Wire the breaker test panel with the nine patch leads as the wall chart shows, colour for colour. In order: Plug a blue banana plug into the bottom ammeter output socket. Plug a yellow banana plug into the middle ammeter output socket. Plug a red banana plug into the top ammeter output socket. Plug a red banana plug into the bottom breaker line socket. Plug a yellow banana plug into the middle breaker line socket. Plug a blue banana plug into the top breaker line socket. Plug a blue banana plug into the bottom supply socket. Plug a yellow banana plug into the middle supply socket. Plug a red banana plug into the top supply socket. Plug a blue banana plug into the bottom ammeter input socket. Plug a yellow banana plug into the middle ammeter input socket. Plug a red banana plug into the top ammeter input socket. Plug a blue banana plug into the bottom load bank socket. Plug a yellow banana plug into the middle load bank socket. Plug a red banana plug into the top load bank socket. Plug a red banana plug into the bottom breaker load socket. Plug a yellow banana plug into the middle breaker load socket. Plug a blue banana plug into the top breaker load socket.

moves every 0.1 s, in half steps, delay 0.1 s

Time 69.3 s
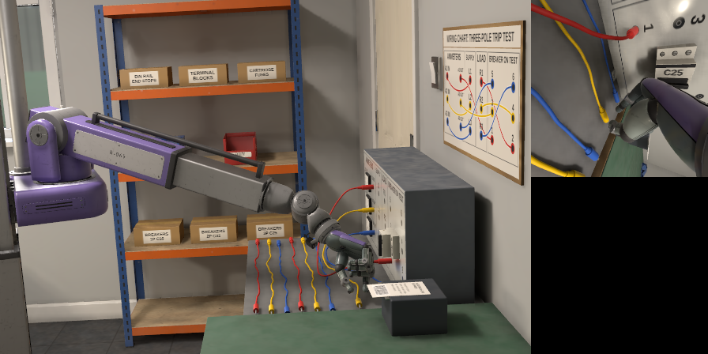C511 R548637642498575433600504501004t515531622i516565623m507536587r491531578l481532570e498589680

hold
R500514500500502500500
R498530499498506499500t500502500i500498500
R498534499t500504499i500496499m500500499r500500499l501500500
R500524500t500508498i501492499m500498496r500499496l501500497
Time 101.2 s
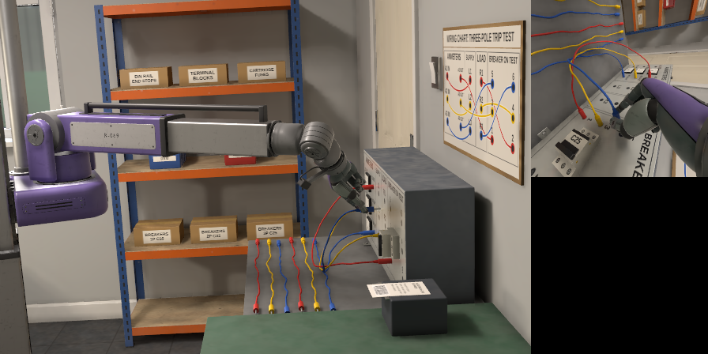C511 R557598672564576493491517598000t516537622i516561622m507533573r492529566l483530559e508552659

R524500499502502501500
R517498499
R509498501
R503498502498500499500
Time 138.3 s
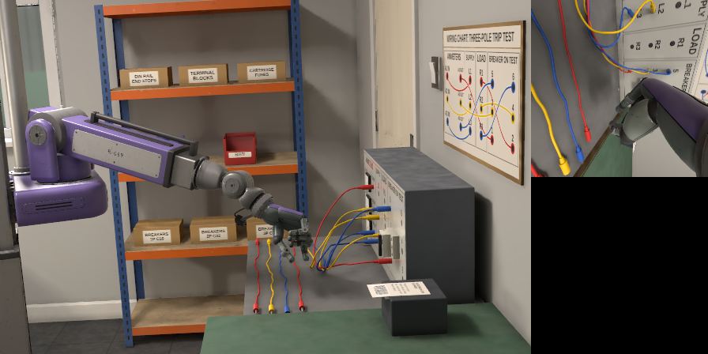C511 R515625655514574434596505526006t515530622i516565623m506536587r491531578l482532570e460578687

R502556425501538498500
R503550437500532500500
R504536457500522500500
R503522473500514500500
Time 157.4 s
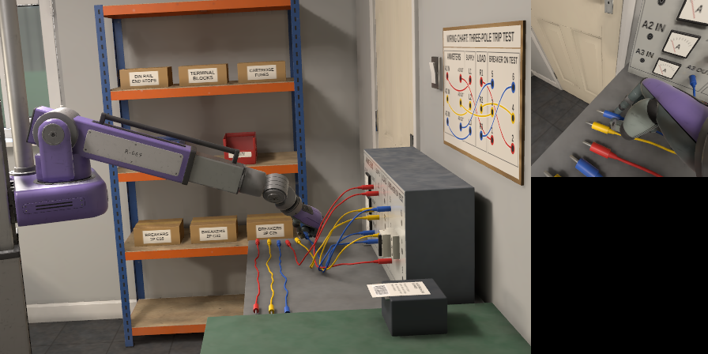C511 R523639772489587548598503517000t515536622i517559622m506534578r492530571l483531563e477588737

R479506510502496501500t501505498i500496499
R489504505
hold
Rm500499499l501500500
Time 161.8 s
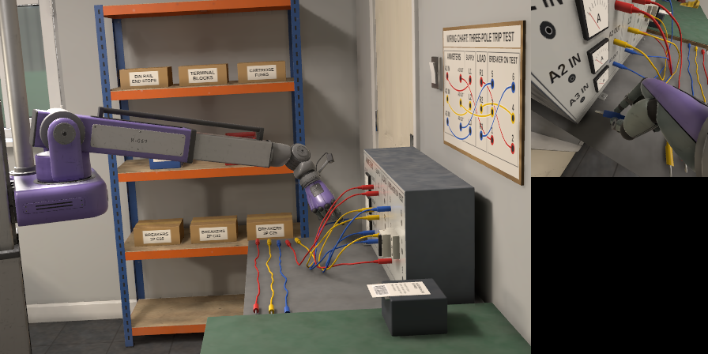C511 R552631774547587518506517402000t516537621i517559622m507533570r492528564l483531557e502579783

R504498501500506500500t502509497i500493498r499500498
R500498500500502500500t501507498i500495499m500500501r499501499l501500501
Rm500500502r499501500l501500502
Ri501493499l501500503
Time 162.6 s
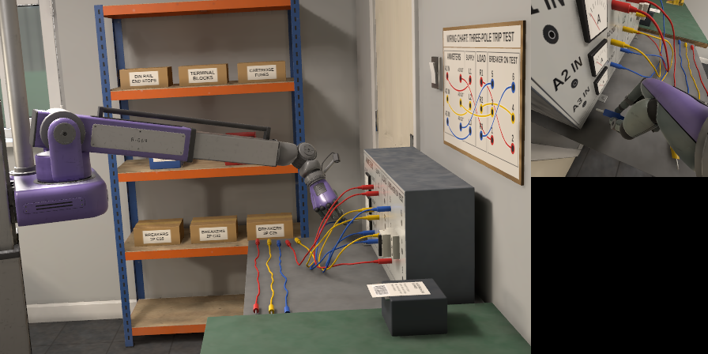C511 R553631774547587515501517401000t516536622i516560622m507533573r492529566l483531559e504579785

R527498499501506503500
R530498498501506503500
R526498498501504503500
R520498499
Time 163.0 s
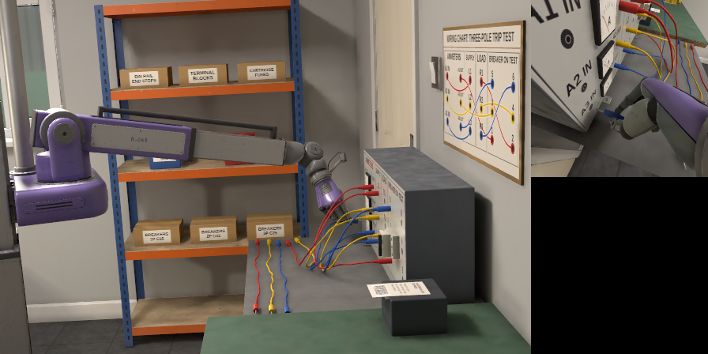C511 R559631774546588513497517401000t516536622i516560622m507533573r492530566l483531559e511579786

R513498499
hold
hold
R499498497
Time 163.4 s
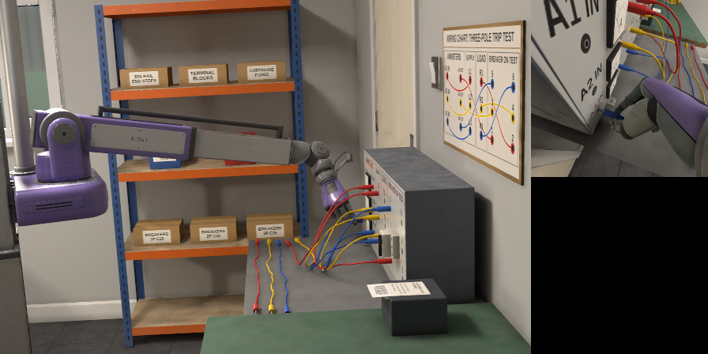C511 R561631775545588513496517402000t516536622i516560622m507533573r492530566l483531559e513579786

hold
hold
R501498496
hold
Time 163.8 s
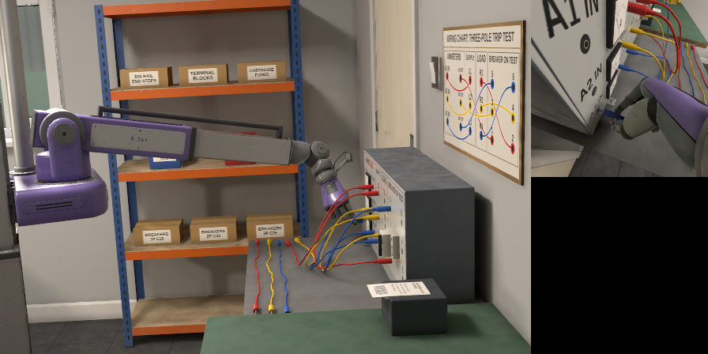C511 R561631774545588513496517402000t516536622i516560622m507533573r492530566l483531559e513579786

hold
hold
R504498501t502509496i501492498m500500501r499500500l501500502
R511498502t502514494i502487496m501500500r499500499l501500501
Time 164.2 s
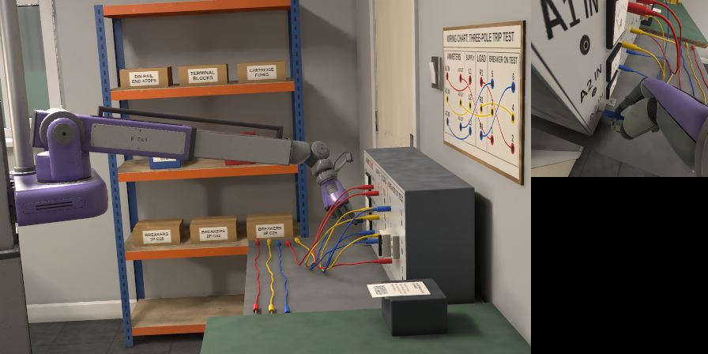C511 R562631774545588513496517402000t515537622i516560622m507533573r492530566l483531559e514579786

R513498502t503516493i503485495m500500499r499500497l501500500
R512498500t504518492i503481493m500500498l500500499
R514498500t505520491i504477492m500500497l500500499
R514498500t506523489i505475491
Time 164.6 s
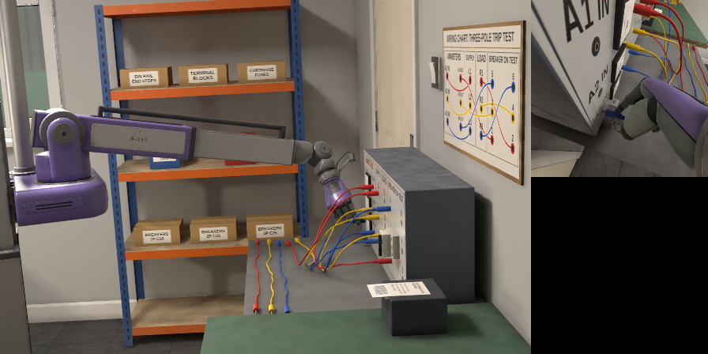C511 R564631775545588513496517402000t514538621i516560622m507533571r492529565l482531558e516579786

R516498501t506525487i505472488l501500499
R518498502500500500500t507528485i506469486
R521500502t508527485
R521500502t510527486
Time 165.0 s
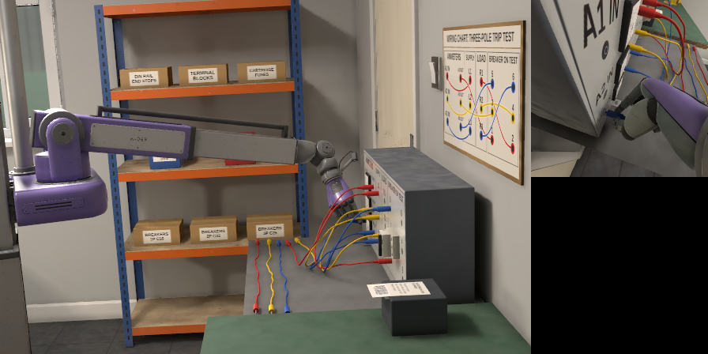C511 R566631775545589513495517401000t511539620i516560622m507533570r492529564l482531557e518579787

R516502501i506470487
R512502500
Rt508526486i506468486
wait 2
R506502499
R498502499
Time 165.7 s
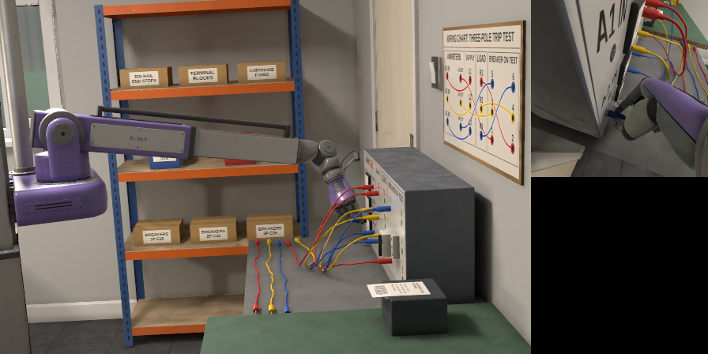C511 R566630775545589513495517402000t510539620i516560622m507533570r492529564l482531557e519579787

R494502498
R494500498
R496500499
Ri505471487
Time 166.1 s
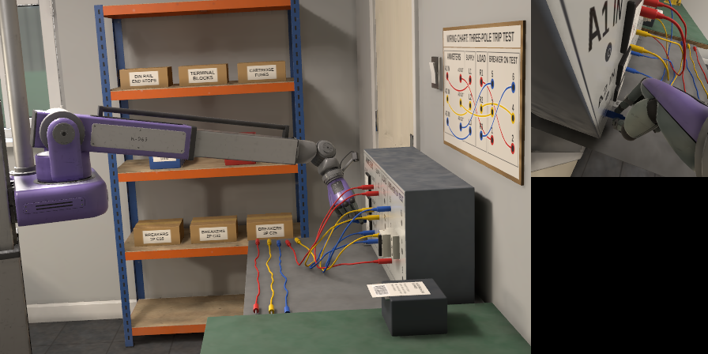C511 R566631774545588513496517402000t512538621i517559622m507533570r492529564l482531557e518579786

hold
R498500499
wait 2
Rt503515494i502484495
Rt500501500i500501500r500499500l501500500
Rt500499500r500500501l500500501
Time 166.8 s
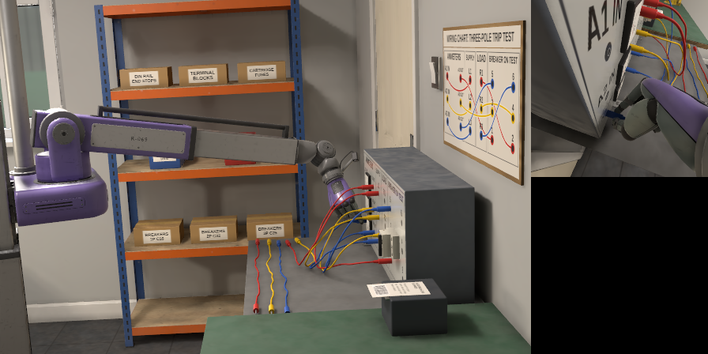C511 R566631774545588513496517401000t512537621i517559622m507533570r492529564l482531557e518579786

Ri500501500r500501500l500500501
Rt500500499r500501500l501500500
Rt500500499i500501500r500500499l500500499
Rt500495500i499504501m500500501r500499500l500500501
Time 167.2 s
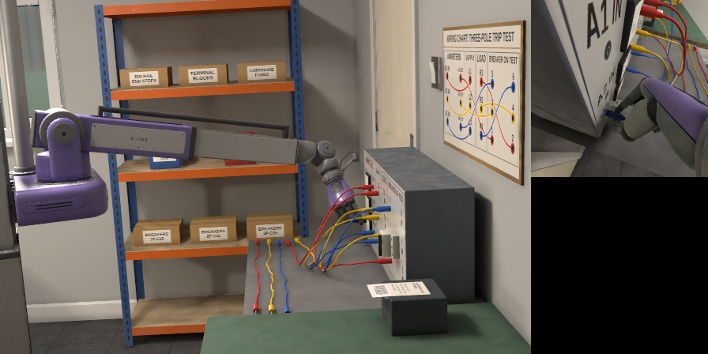C511 R566631775545588513496517401000t512535621i517561622m507533570r492530564l482531557e518579786

Rt502491501i499508501m500501508r500499505l500500503
Rt503492501i499506501m500502509r499501506l501501509
Rt502496501i499503500m500501505r500501505l500501510
Rm499502508r500502507l500501508
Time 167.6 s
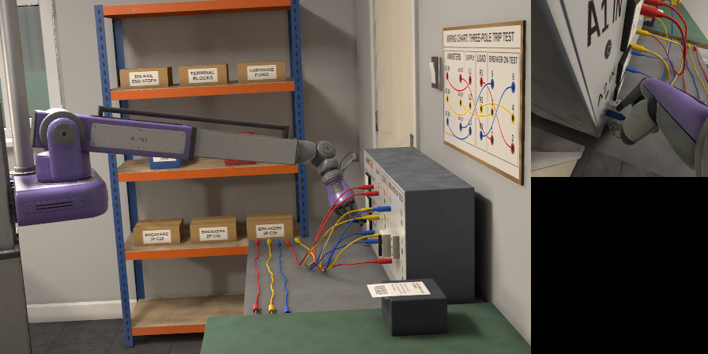C511 R566631775545588513496517401009t514527622i515568623m507534578r492530571l482531564e518579786

Rt501500500i500499500m499502507r500500505l500501505
R494490498m499501506r499501504l501501504
R484476499m500501503r499501503
R471466497501490498500
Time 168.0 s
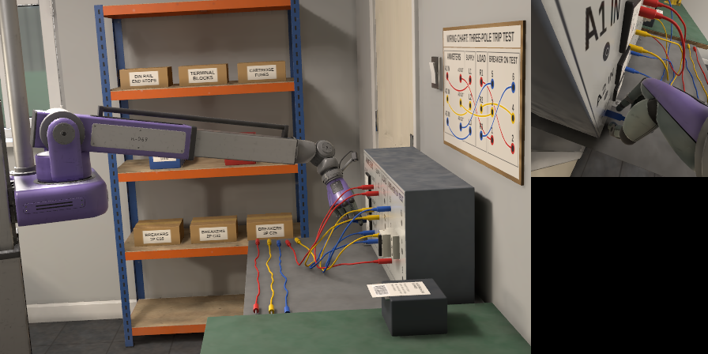C511 R564629775545588513496517401009t515527622i515567623m506536586r491531577l482532570e516577786

R457466496499474497500
R448476495499460497500m500500501
R446486495499452494500
R447492494499448494500t500503501i500497500
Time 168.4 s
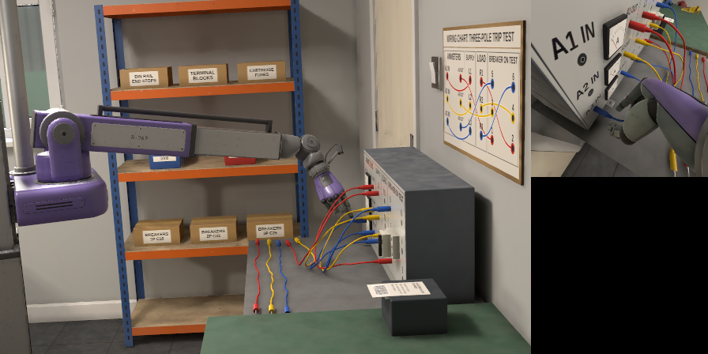C511 R555624775542587524521516404009t515527622i515567623m506536587r491532578l482532570e501573780

R448492495499446494500t500503499i500495499
R448494495499444494500t501511497i502487498m500499497r500499497l501500498
R449498493501446496500t500500499i500502500m500501500r500500499l500500501
R452504490501446496500t501506498i501496499m500500499r500499498l501500500
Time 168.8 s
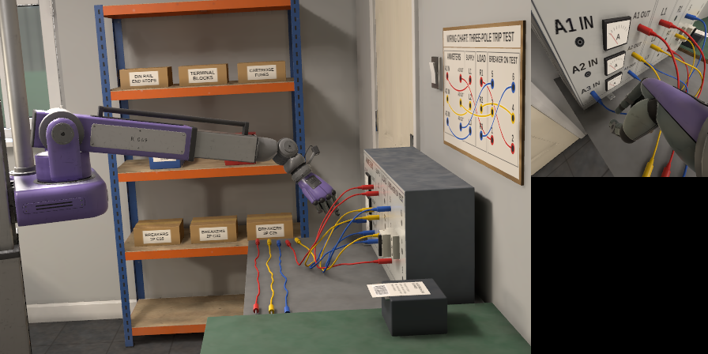C511 R544623774533586538557514419000t516534620i516559622m506536585r491531577l482532569e485573768

R453510488501446496500t500496502i499506501m500500501r500500501l500501502
R455514485501446496500m500500501
R458518484501446496500t499496502
R459522482499444494500
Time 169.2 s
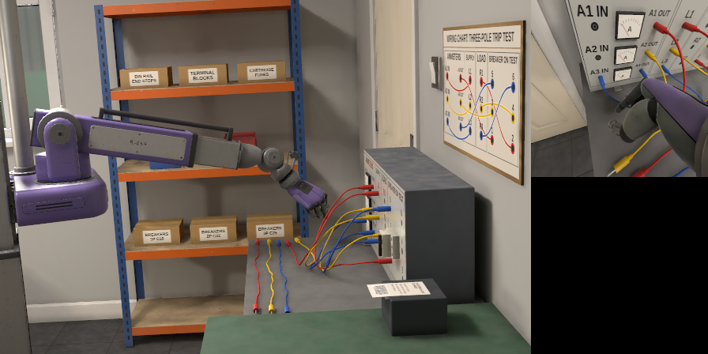C511 R534627772519586548584511446004t515531622i516565623m506536587r491531578l481532571e476576754

R460524481499444494500l501500500
R462526482499446497500
R462526482499446497500
R461526484501446496500
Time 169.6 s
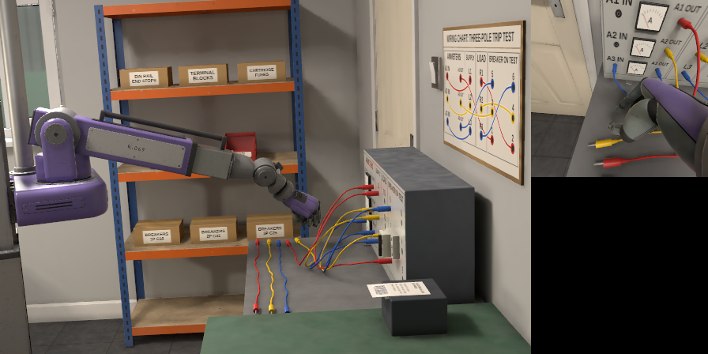C511 R526632769503586550598507483005t515530622i516565623m506536587r491531578l482532570e472581741

R462524485501448496500
R470520487502454497500
R475516491501464498500
R484508495500478500500
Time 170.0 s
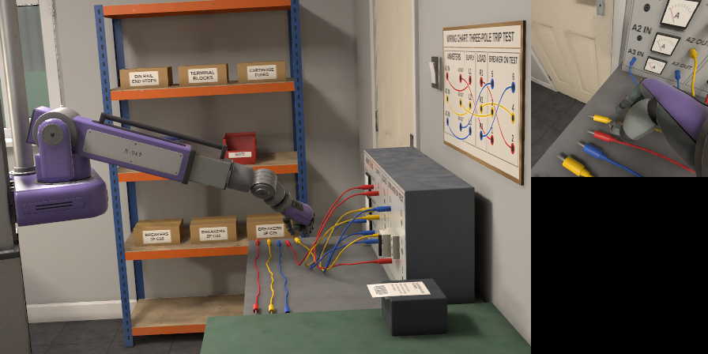C511 R519636766490587549599504514005t515530622i516565623m506536587r491531578l482532570e473586733

R492504497500490500500
R497500498502496501500
R498500499
hold
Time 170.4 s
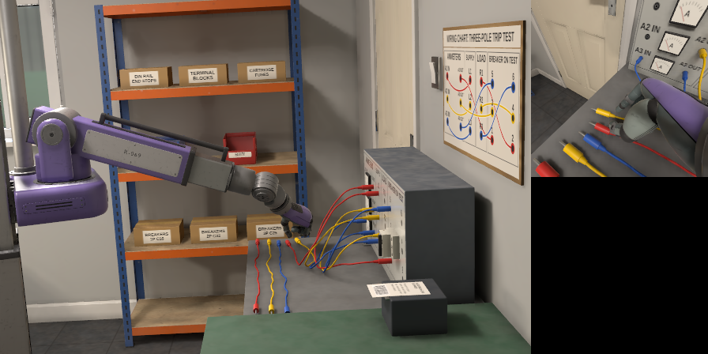C511 R517637766487586549598504519005t515530622i516565623m506536587r491531578l482532570e473586731

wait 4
R499498502
hold
hold
hold
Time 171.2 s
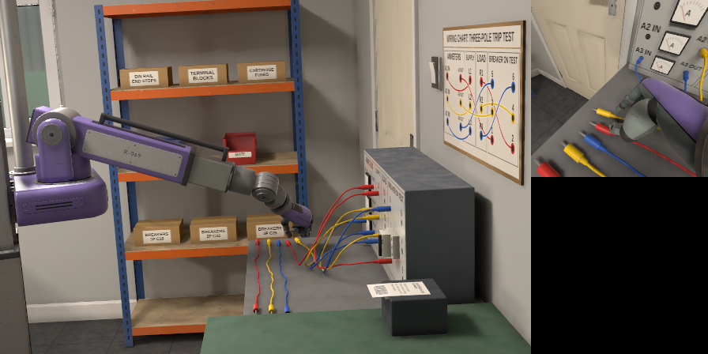C511 R518637766487586549598504519005t515530622i516565623m506536587r491531578l482532570e474586732

R503502514500498500500
R508508527498496499500
R511518534
R510524528t500502500i500498500
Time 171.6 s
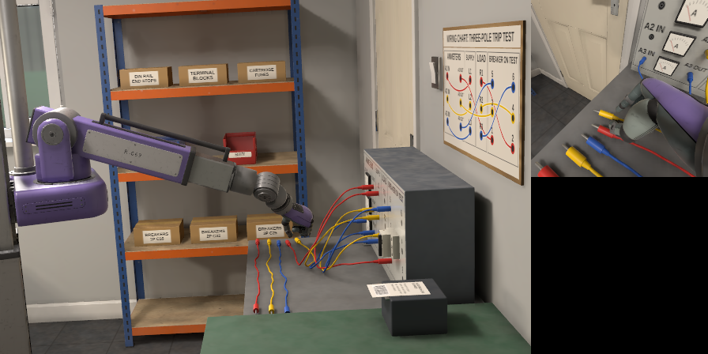C511 R519638770487587548598504521005t515530622i516565623m506536587r491531578l482532570e476588735

R503526517501498498500t500504499i500497500m500500499r500500499
R498522503t501508498i501492499m500499496r500499496l501500497
R496512499500500500500t500501500i500499500m500500501r500500499l501500500
R497502498m500500501l500500501
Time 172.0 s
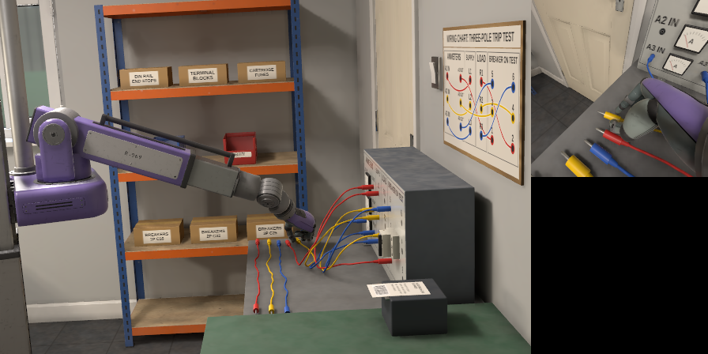C511 R519643773487587548598503521000t515535621i516560622m506536585r491531577l482532569e476592737

Rt500497501i500503501r500500501
Rt499499501i500498500
Rt500504500i501495499
Rt500505500
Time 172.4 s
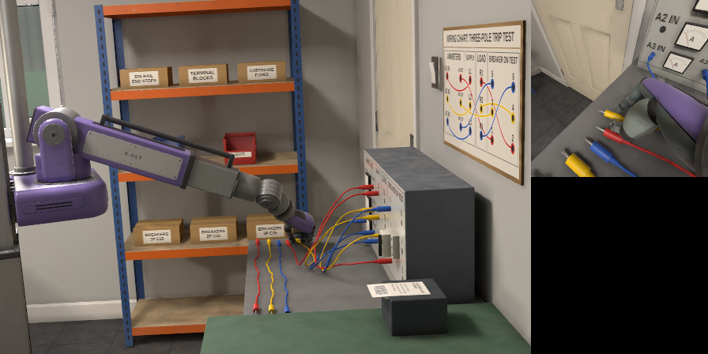C511 R519643773486587548598504521000t515534622i516561622m506536586r491531578l481532570e476592737

Rt500505500i501496499
Rt500504498r500500499
Rt500508497i500494499m500499496r500499496l501500497
Rm500498496l502499496
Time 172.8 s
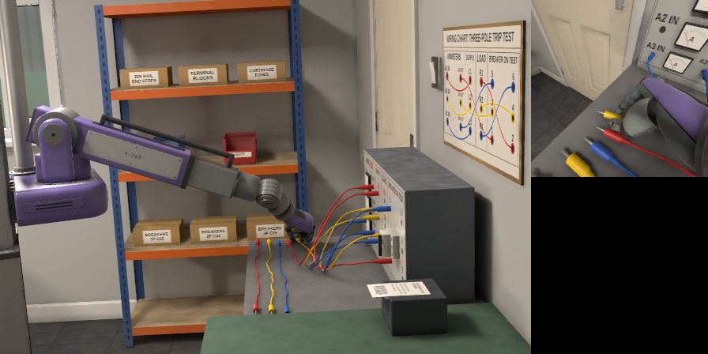C511 R519643773486587548598504521000t516536622i517559622m506536586r491531578l481532570e476592737

Rt500504498i500496499m500498496r500499496
Rt500503499m500498496r500499496l501499496
Ri500497500m500499496r500499496
Rl501500498
Rr500500497
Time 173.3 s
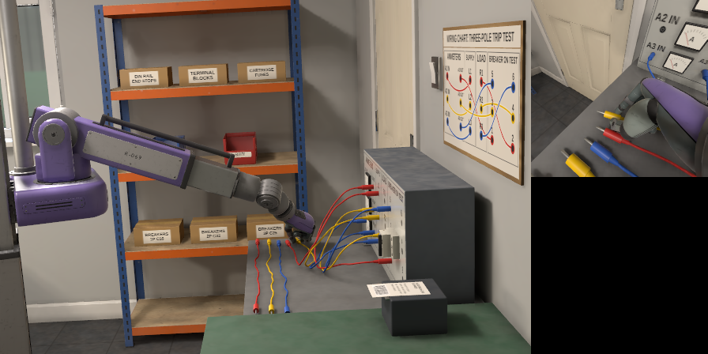C511 R519643773486587548598503521000t515536622i516559622m506533579r492529572l483531563e476592737

R498492499
R498476499
R487470494500504500500t500506498i500496499
R466478482500508500500
